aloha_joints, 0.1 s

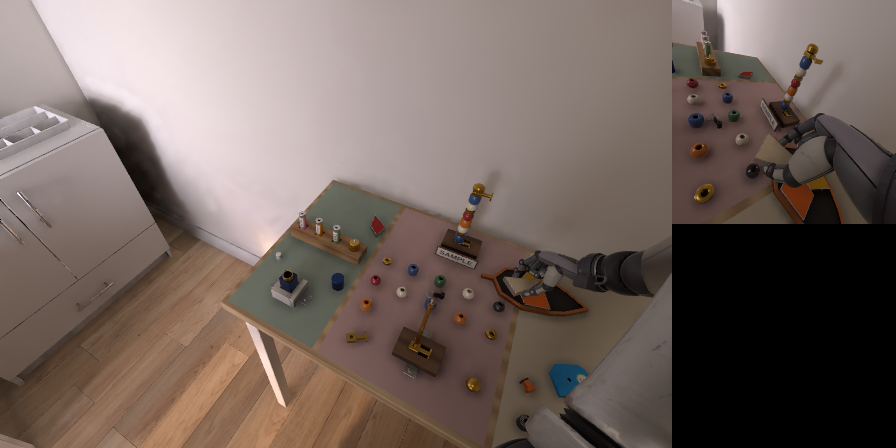R joints 152 54 -55 87 61 -50 -94, 337 -521 94, 11 42 -90, 96 -27 0, 17, tips 13 19 104, 13 60 105, 5 38 52, -8 36 47. Torso joints 780. Base. Head -22 46. Camera 125 -33 655, 65 -26 -72, -37 -93 0
[2.656, 0.945, -0.965, 1.510, 1.070, -0.869, -1.635, 0.21, 0.013, 0.019, 0.104, 0.013, 0.060, 0.105, 0.005, 0.038, 0.052, -0.008, 0.036, 0.047, 0.780, 0.000, 0.000, 0.000, -0.379, 0.798]

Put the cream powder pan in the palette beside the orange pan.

[2.601, 1.050, -1.009, 1.341, 1.146, -0.878, -1.554, 0.02, 0.013, 0.028, 0.103, 0.014, 0.051, 0.103, 0.005, 0.038, 0.053, -0.008, 0.036, 0.047, 0.780, 0.000, 0.000, 0.000, -0.379, 0.798]
